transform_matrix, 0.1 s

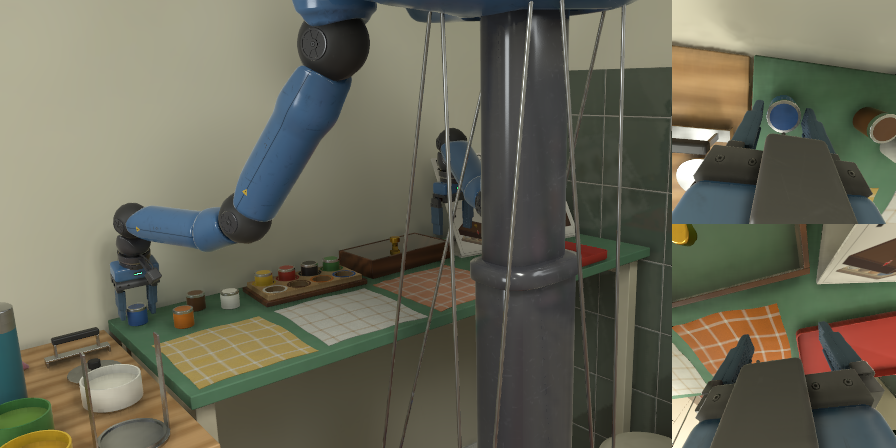R 472 -384 110, 1 0 -100, 0 -100 0, 94. L 628 424 33, 26 -1 -96, -4 -100 0, 56. Base. Camera -848 817 537, 82 -52 -22, -54 -84 -6
right matrix: 1.000 -0.001 0.007 0.472 0.000 -1.000 -0.004 -0.384 0.007 0.004 -1.000 0.110; gripper: 0.094
left matrix: 0.964 -0.039 0.262 0.628 -0.037 -0.999 -0.011 0.424 0.262 0.001 -0.965 0.033; gripper: 0.056
base: 0.000 0.000 0.000

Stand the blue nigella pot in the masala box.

right matrix: 1.000 0.000 0.007 0.472 0.000 -1.000 -0.004 -0.384 0.007 0.004 -1.000 0.110
left matrix: 0.964 -0.039 0.262 0.627 -0.037 -0.999 -0.011 0.424 0.263 0.001 -0.965 0.032; gripper: 0.052
